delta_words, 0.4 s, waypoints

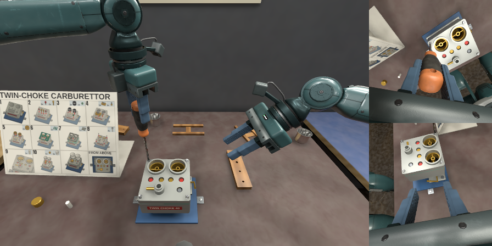R 117 301 299, -72 70 1, 0 -1 100, 43. L -108 227 337, 0 100 0, 69 0 -72, 31. Base. Head 0 37. Camera 520, 0 60 80, 100 0 0

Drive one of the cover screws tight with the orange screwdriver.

R up 1 away 1 tipaway 0 L down 4 near 1 cw 55 close 31 B500500500 E501501
